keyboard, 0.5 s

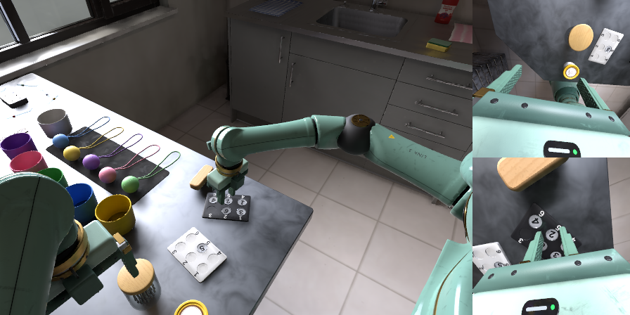R -35 663 556, -8 99 7, 68 1 73, 33. L -211 450 184, 1 100 0, 68 -1 73, 110. Camera 689, -1 68 73, 100 1 0

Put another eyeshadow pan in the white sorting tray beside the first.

R> f7
